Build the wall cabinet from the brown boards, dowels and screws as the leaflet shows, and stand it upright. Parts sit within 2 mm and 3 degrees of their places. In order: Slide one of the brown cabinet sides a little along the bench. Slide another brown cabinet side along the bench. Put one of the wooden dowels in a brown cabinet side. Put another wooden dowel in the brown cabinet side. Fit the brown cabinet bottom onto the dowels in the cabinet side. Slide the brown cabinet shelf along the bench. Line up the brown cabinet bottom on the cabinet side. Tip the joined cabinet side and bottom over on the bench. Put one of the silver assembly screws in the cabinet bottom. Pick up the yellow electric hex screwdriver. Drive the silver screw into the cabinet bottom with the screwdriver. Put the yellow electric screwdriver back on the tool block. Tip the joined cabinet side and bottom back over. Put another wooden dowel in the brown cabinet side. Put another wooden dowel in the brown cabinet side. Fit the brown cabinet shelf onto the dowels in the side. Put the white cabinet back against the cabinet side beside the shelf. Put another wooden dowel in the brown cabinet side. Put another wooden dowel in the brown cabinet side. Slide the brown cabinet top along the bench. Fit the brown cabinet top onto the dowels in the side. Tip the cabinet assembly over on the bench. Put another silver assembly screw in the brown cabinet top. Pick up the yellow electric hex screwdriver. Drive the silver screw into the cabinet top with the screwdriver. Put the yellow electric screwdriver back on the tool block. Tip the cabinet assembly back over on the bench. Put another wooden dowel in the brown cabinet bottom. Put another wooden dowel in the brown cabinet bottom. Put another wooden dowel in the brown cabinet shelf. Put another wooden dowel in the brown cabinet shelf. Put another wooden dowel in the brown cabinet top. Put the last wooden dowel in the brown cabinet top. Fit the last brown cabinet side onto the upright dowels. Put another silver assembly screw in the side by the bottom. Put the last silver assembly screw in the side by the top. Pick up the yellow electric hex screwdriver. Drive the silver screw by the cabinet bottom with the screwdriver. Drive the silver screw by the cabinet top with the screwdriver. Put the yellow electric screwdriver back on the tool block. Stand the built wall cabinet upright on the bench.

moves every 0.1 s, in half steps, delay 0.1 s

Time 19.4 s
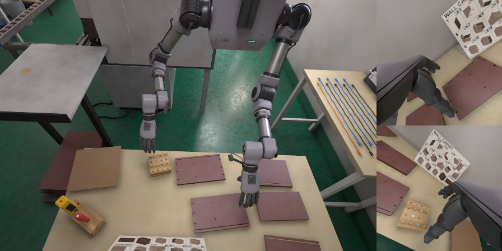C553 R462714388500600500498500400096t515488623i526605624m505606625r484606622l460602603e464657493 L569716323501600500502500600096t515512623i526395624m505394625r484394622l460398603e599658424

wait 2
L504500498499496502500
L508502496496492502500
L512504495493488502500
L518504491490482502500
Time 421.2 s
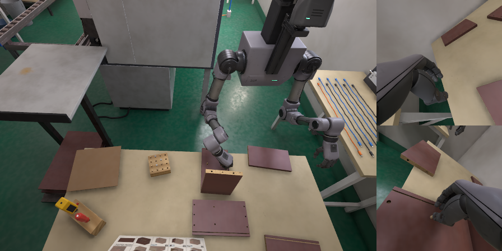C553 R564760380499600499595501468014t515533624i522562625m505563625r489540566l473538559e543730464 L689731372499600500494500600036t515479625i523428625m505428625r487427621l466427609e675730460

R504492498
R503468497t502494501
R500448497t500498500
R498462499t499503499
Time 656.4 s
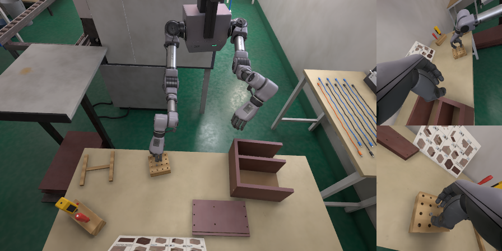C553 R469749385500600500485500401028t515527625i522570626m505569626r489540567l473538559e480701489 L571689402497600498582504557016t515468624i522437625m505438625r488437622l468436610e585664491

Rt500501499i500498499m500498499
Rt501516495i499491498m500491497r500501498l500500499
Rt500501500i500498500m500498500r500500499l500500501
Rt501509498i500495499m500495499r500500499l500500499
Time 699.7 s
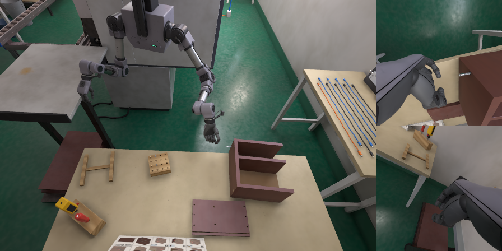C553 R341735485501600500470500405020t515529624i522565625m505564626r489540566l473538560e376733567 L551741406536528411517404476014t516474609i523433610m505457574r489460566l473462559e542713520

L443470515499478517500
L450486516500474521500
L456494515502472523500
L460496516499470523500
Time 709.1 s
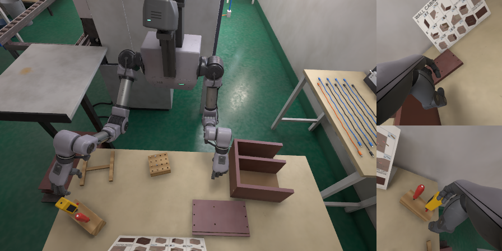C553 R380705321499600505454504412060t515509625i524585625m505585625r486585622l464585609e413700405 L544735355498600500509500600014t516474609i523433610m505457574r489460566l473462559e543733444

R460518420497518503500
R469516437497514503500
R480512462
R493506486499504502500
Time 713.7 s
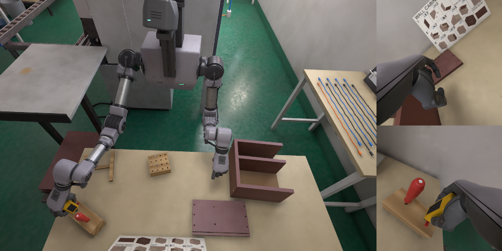C553 R373731309495600505456502410035t515522624i523572625m505573625r487572622l468567609e412698404 L544735355498600501509500600014t516474609i523433610m505457574r489460566l473462559e543733444

Rt507550475
Rt507551474i498471490m500482494
Rt507551473i498470489r501492498
Rt507552472m500481494
Rt507553471i497469488m500481493
Rt508554470
Rt508554469i497468488m500480493r501491498
R498498499t509555468i497467487
hold
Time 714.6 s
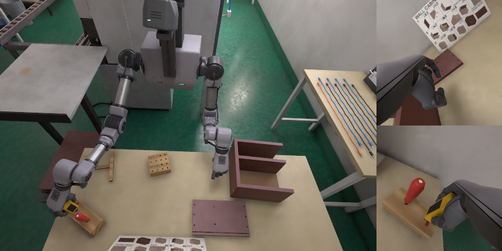C553 R373731309495600505456502410035t514522624i523572625m505573625r487572622l468567609e412698403 L544735355498600501509500600014t516474609i523433610m505457574r489460566l473462559e543733444

hold
R500492500 L489488519
R500484500 L481476539
R498474499 L474470549497502500500
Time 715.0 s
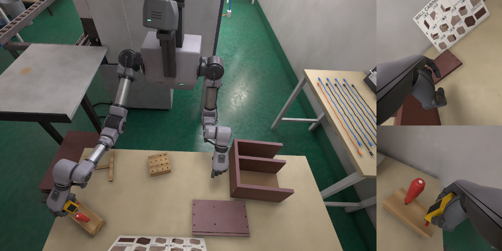C553 R373730309495600505456502410035t514522624i523572625m505573625r487572622l468567609e412698403 L542732359498600500509500600014t516474609i523433610m505457574r489460566l473462559e539734446

R500470497 L477472543
R501462498 L485484527
R500454500 L495494509
R498446499
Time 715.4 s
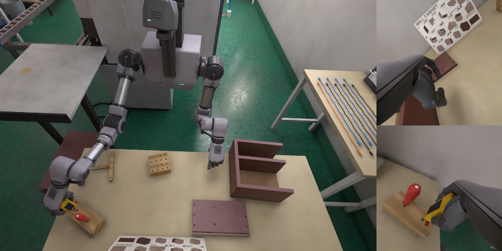C553 R373722309495600505456502410035t514522624i523572625m505573625r487572622l468567609e411696402 L539729366498600499510501599014t516474609i523433610m505457574r489460566l473462559e531734448

R500442497
R498442499
R500442500
R500452500
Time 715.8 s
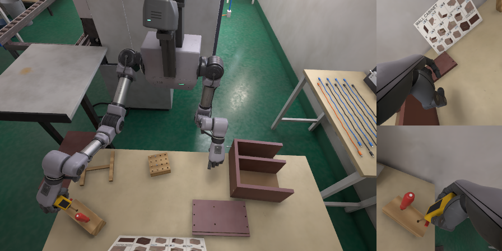C553 R373710309495600504456502410035t514522624i523572625m505573625r487572622l468567609e411691399 L539729366498600499510501599014t516474609i523433610m505457574r489460566l473462559e531734448

R501464498
R498480499
hold
hold
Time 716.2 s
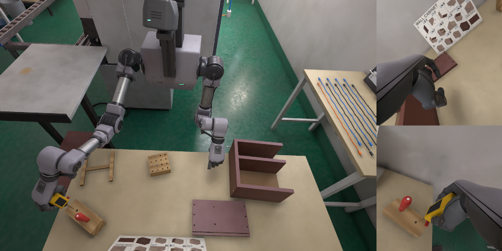C553 R373706309495600505456502410035t514522624i523572625m505573625r487572622l468567609e411689398 L539729366498600499510501599014t516474609i523433610m505457574r489460566l473462559e531734448

R500498500
hold
hold
L498500499
L497500500
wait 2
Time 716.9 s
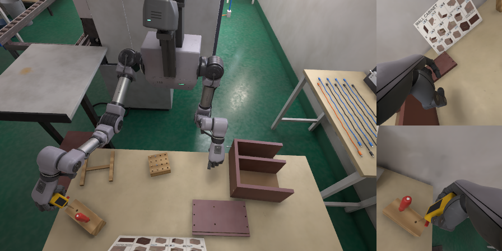C553 R373706309495600505456502410035t514522624i523572625m505573625r487572622l468567609e411689398 L538729366498600499510501599014t516474609i523433610m505457574r489460566l473462559e531734448

hold
B497500502
B489502508
B478505517
B467507525
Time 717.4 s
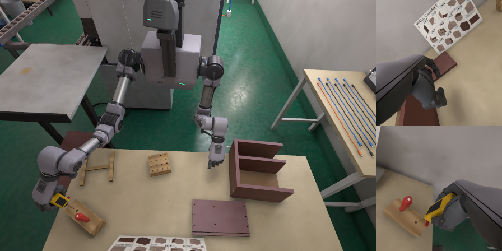C553 R376705309495600504458502409035t514522624i523572625m505573625r487572622l468567609e414689401 L540728369498600499509501600014t516474609i523433610m505457574r489460566l473462559e533733453

R505502504 B456509533
L500500503 B447511540
B442511545
B437512549
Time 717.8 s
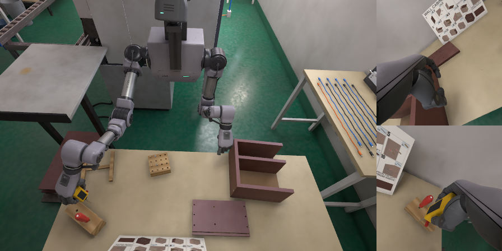C553 R400705318495600504467502406035t514522624i523572625m505573625r487572622l468567609e429689414 L557728395498600499498501600014t516474609i523433610m505457574r489460566l473462559e541733480

B435512549
B436512548
B437511548
B443511544
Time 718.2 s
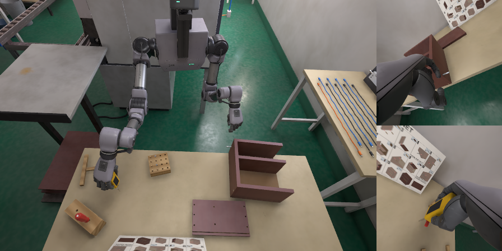C553 R432706336494600503482502402035t514522624i523572625m505573625r487572622l468567609e446689434 L576728434499600499483501599014t516474609i523433610m505457574r489460566l473462559e547734516

B450510539
B456509534
B466507526
B478505517
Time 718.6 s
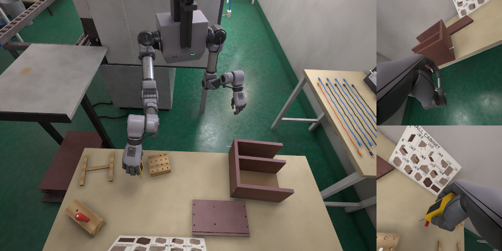C553 R454706351494600503493502400035t515522624i523572625m505573625r487572622l468567609e456689449 L586728466499600499472501596014t516474609i523433610m505457574r489460566l473462559e548734541

B490502508
hold
hold
hold
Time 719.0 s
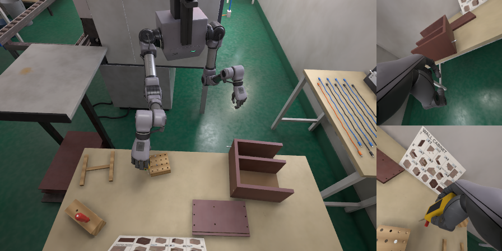C553 R458705354494600502495502400035t515522624i523572625m505573625r487572622l468567609e457689451 L587728471499600498470501595014t516474609i523433610m505457574r489460566l473462559e548733544

hold
hold
hold
hold
Lt500501502i500498503m500500502
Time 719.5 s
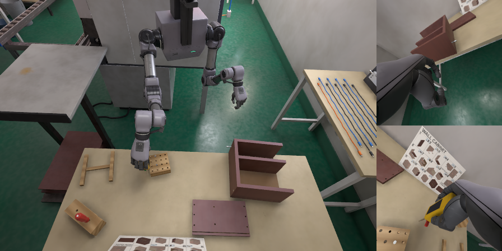C553 R458706354494600502495502400035t515522624i523572625m505573625r487572622l468567609e457689451 L587728471499600499470501595014t516474609i523433610m505457574r489460566l473462559e548733544

Lt499509510i501489512m500498516r500501508l500501503
Lt499523515i502474515m500482538r500495532l501502520
Lt500532511i502471510m500451546r498464553l498485542
Lt501528503i502478502m500443531r495436544l490450543
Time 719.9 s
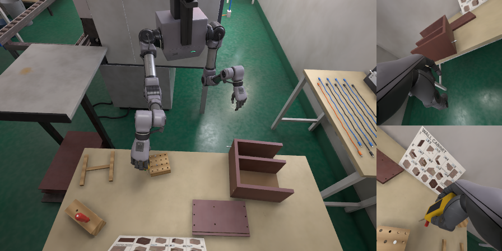C553 R458706354494600502495502400035t515522624i523572625m505573625r487572622l468567609e457689451 L587728471499600499470501595059t514496624i525407626m505438614r489453602l474463583e548733544

Lt501516499m500461510r495442520l487438522
Lt500507499i501494499m500480501r498473502l491457501
Rt510555468m500479492 Lm500492500r499489498l496481494
Ll498493496
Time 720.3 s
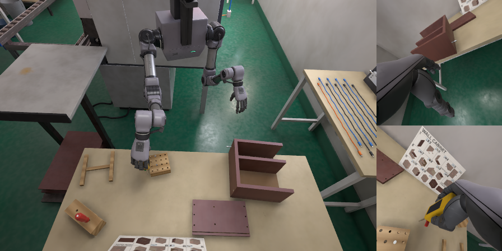C553 R458706354494600502495502400035t515522624i523572625m505573625r487572622l468567609e457689451 L587728471499600499470501595096t515512623i526394624m505395626r484397623l462404606e548733544

hold
hold
hold
hold
hold
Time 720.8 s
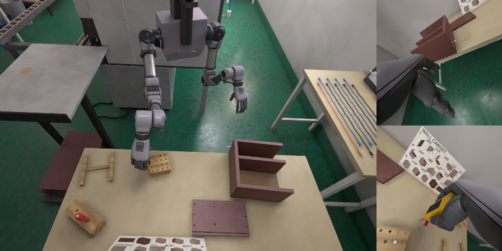C553 R458706354494600502495502400035t517522624i523572625m505572625r487571622l468567609e457689451 L587728471499600499470501595096t515513623i526394624m505394625r484393622l461401605e548733544

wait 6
Rt506555468
hold
hold
hold
hold
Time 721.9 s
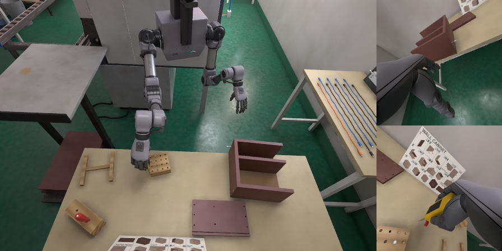C553 R458706354494600502495502400035t516522624i523572625m505572625r487571622l468567609e457689451 L587728471499600499470501595096t515513623i526394624m505394625r484393622l461401605e548733544

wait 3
R508504506505508497500 L512498476500506497500t500494502i500503501m500501500r500501500l500502501
R515510513514514493500 L524496452498512493500t500491502i499507501m500504500r500504500l501505502
R524514515519520490500 L528496429498518493500t500489501i499509501m500508500r501508500l501507503
R526516519522524487500 L520496417497520497500t500489500i499510500m500510500r501510500l501507503
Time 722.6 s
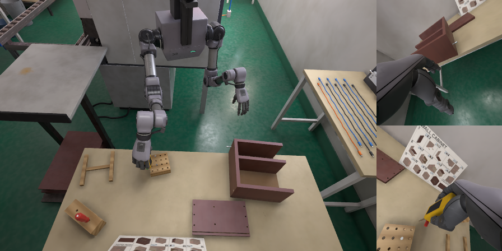C553 R461708357499599511486511402035t516522624i523572625m505572625r487571622l468567609e459687450 L591728462502600498478502598089t515504625i525402626m505398625r484398622l463408608e554732538

R525520523523526488500 L508496410496520502500t500490500i499509500m500510500r501510500l501507501
R525522523523526488500 L496494408496520505500t500490500i499510500m500510500r501510500l502508501
R525522523524526487500 L490488406498518506500t500490500i499510500m500510500r501510500l502509500
R525520523522526487500 L489482407499518504500t500489500i499510500m500511500r501510500l502509500
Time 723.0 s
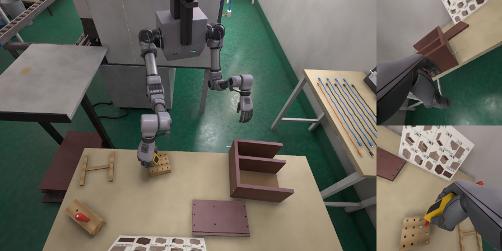C553 R467713363513595527470529409035t516522624i523572625m505572625r487572622l468567609e462684449 L591727443499600497492503600063t515491625i524415626m505411625r486412622l465419610e559727524

R525520523523526488500 L495476407499516502500t500490500i499510500m500511500r501511500l502508500
R525522523524524487500 L504472412500514500500t500491500i499510500m500511500r501511500l501503500
R525520523523526485500 L511472412501512496500t500498500i500505500m500505500r500505500l500502500
R525522523523526488500 L513476409502510494500t500497500i500503500m500505500r500505500
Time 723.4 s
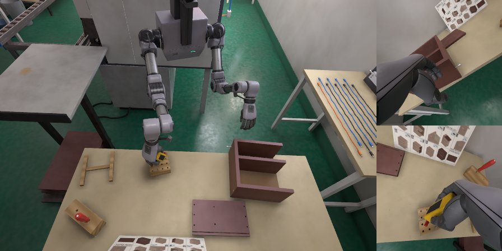C553 R473718369529588538457548423035t515522624i523572625m505572625r487572622l468567609e463681449 L592721423499600498504502600040t515480625i523426626m505424625r487424622l466426610e562716508

R525522523523524488500 L511492410503508497500t500498499i500503499m500501499
R526522525524526487500 L506506411501508498500t500493498i500505499m500502499
R525522526524526487500 L497518429t499500500i500501500m500500501
R525522526524526487500 L490522450500502500500t500498500i500501500m500501500
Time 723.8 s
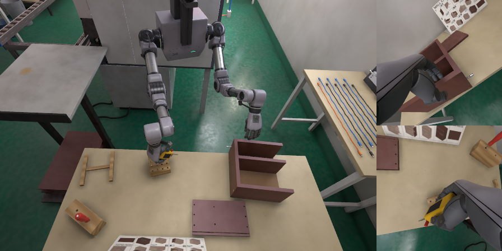C553 R480722374545577546450564442035t515522624i523572625m505572625r487572622l468567609e464679448 L593721406500600500509500600033t515476624i523430625m505426625r487427622l466426610e564704496

R522524526523526488500 L491518474t500502501i500498501
R522524526522526487500 Li500498500m500502500
R525524526523526485500
R525524526524526487500 Lt500501500
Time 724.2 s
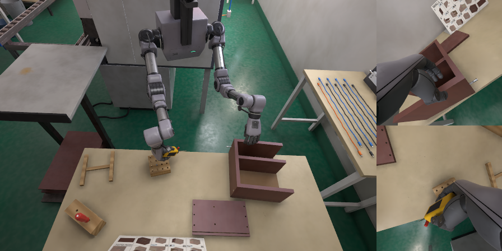C553 R486727380562563547448578465035t515522624i523572625m505572625r487572622l468567609e463681449 L592724402500600500509500600035t515478625i523428625m505428625r487427622l466426610e564702494

R525524526523524488500
R524522528522524487500
R525524529524526487500
R524524528524526487500t506555469
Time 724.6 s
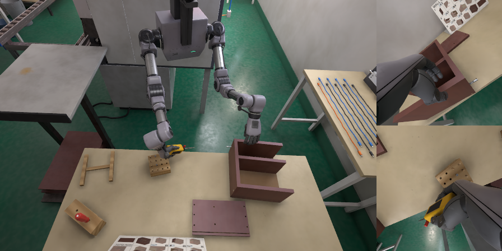C553 R492732386576548544451587489035t515522624i523572625m505572625r487572622l468567609e461686451 L591724402500600500509500600036t515479624i523428625m505428625r487427622l466426610e564702494

R525524529524526487500
R525524529522526487500
R527524530523526485500
R525522529523524485500
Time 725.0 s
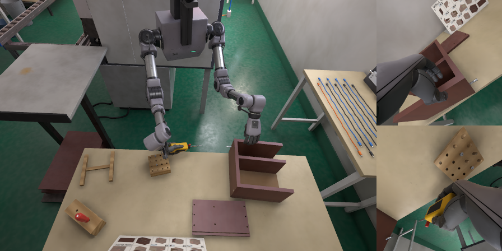C553 R498737392588533534461591513035t512523624i523572625m505573625r487573622l468567609e458695455 L592724402500600500509500600036t515479624i523428625m505428625r487427622l466426610e564702494

R525524529524524487500
R525524529523526488500
R527524530524526487500t511555469
R527524530523526485500
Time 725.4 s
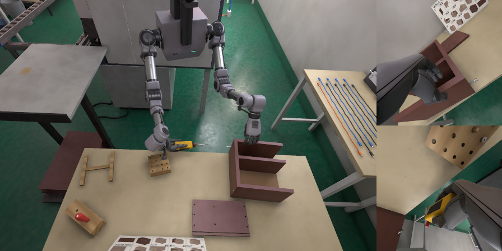C553 R504742398596519521474590535035t513523624i523572625m505573625r487573622l468567609e455705462 L592724402500600500509500600036t515479624i523428625m505428625r487427622l466426610e564702494

R527524530523526485500
R527524530523526485500
R528524529523526488500
R530524530523524488500
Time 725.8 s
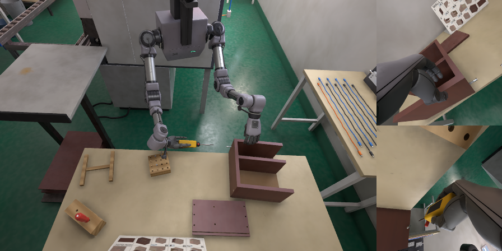C553 R511747404600507504492584554035t514523624i523572625m505573625r487573622l468567609e452714471 L591724402500600500509500600036t515479624i523428625m505428625r487427622l466426610e564702494

R535520527522522487500
R539518522517520489500
R538510511511512493500
R534502503503504497500
